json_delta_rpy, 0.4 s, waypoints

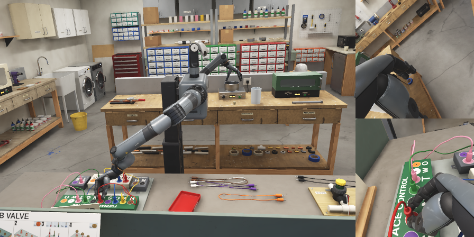R -379 -660 71, -2 -72 -70, -97 19 -17, 0, tips 14 34 123, 24 57 125, 6 45 64, -14 43 57. L 333 636 358, 0 0 -100, -100 0 0, 96, tips 17 13 122, 29 -106 123, 6 -107 125, -18 -107 121. Base. Camera 193 -1758 868, -14 93 -33, 99 13 -5

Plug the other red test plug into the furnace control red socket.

{"right": {"position": {"x": 0.6, "y": -1.2, "z": -7.9}, "rotation": {"roll": 0.2, "pitch": -0.1, "yaw": 0.0}, "thumb": {"thumb_x": 3.8, "thumb_y": 19.2, "thumb_z": -7.0}, "index": {"index_x": -1.0, "index_y": -18.0, "index_z": -8.0}, "ring": {"ring_x": 0.1, "ring_y": 0.1, "ring_z": 0.0}}, "left": {"position": {"x": -0.7, "y": -0.9, "z": 0.8}}}
